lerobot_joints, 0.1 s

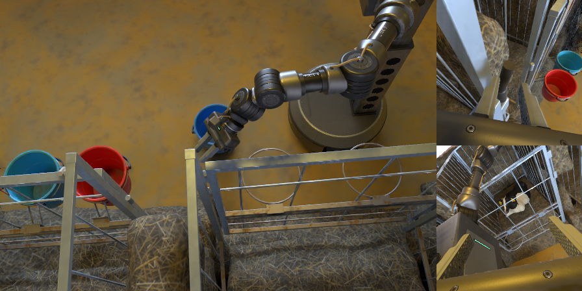R joints 99 42 -26 134 -63 32 -29, 315 -92 1565, 2 91 -41, 94 -15 -30, 110. L joints 119 56 -122 62 -45 -13 -70, 719 684 1360, 71 41 -58, 38 -91 -17, 29. Torso joints 937. Camera 615 1138 2560, 4 -37 -93, -100 6 -7
{"right_j1.pos": 98.9, "right_j2.pos": 42.4, "right_j3.pos": -25.7, "right_j4.pos": 134.0, "right_j5.pos": -63.1, "right_j6.pos": 32.0, "right_j7.pos": -29.4, "right_grip.pos": 100, "left_j1.pos": 118.7, "left_j2.pos": 56.2, "left_j3.pos": -121.8, "left_j4.pos": 61.5, "left_j5.pos": -45.1, "left_j6.pos": -13.3, "left_j7.pos": -69.6, "left_grip.pos": 26, "t1.pos": 936.7}

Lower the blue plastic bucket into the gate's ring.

{"right_j1.pos": 98.6, "right_j2.pos": 42.6, "right_j3.pos": -25.7, "right_j4.pos": 133.8, "right_j5.pos": -63.1, "right_j6.pos": 32.1, "right_j7.pos": -29.9, "right_grip.pos": 100, "left_j1.pos": 121.0, "left_j2.pos": 59.6, "left_j3.pos": -120.6, "left_j4.pos": 74.3, "left_j5.pos": -49.6, "left_j6.pos": -21.4, "left_j7.pos": -62.8, "left_grip.pos": 62, "t1.pos": 936.6}
